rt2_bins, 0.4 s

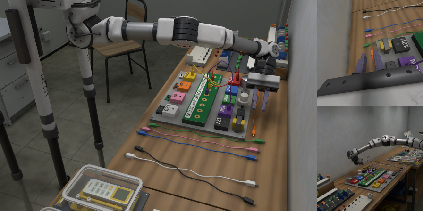R 878 43 86, -1 -77 -63, -100 1 0, 22. Base. Camera 799 -908 677, -25 80 -55, 95 30 0

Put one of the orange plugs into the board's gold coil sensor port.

0 128 127 114 127 128 128 204 128 128 128
